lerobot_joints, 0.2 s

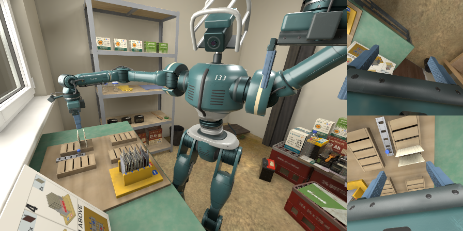R joints 91 72 -92 76 -88 91 27, 456 -513 1012, -4 2 -100, -39 -92 0, 90. L joints -12 134 37 96 136 -101 30, 372 309 1306, 0 0 -100, 0 100 0, 110. Torso joints 452. Base. Camera 755 288 1350, -76 -54 -36, -59 80 5
{"right_j1.pos": 90.8, "right_j2.pos": 72.2, "right_j3.pos": -92.3, "right_j4.pos": 76.3, "right_j5.pos": -88.1, "right_j6.pos": 90.7, "right_j7.pos": 27.1, "right_grip.pos": 82, "left_j1.pos": -11.7, "left_j2.pos": 134.4, "left_j3.pos": 36.7, "left_j4.pos": 95.8, "left_j5.pos": 136.0, "left_j6.pos": -100.6, "left_j7.pos": 29.8, "left_grip.pos": 100, "t1.pos": 452.1, "forward.pos": 0.0, "left.pos": 0.0, "turn_left.pos": 0.0}

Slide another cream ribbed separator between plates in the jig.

{"right_j1.pos": 88.3, "right_j2.pos": 71.1, "right_j3.pos": -95.6, "right_j4.pos": 72.0, "right_j5.pos": -87.5, "right_j6.pos": 85.0, "right_j7.pos": 23.7, "right_grip.pos": 82, "left_j1.pos": -11.7, "left_j2.pos": 134.4, "left_j3.pos": 36.7, "left_j4.pos": 95.8, "left_j5.pos": 136.0, "left_j6.pos": -100.6, "left_j7.pos": 29.8, "left_grip.pos": 100, "t1.pos": 452.1, "forward.pos": -0.2, "left.pos": -0.1, "turn_left.pos": 0.0}
